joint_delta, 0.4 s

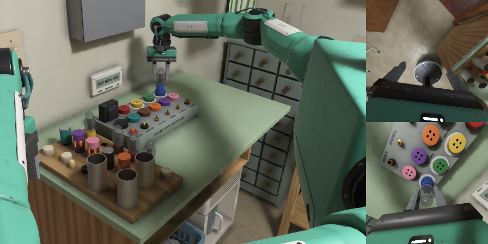R joints 91 72 -103 53 -82 81 -126, 553 -765 1023, -1 0 -100, 96 29 -1, 36. L joints 91 31 -80 91 -89 100 -120, 622 136 1164, 0 0 -100, 0 -100 0, 110. Torso joints 732. Base. Camera 310 555 1572, 9 -87 -49, -99 -14 6

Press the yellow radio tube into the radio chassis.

R499502502502503499499515 L501500500500500501501500 B500500500
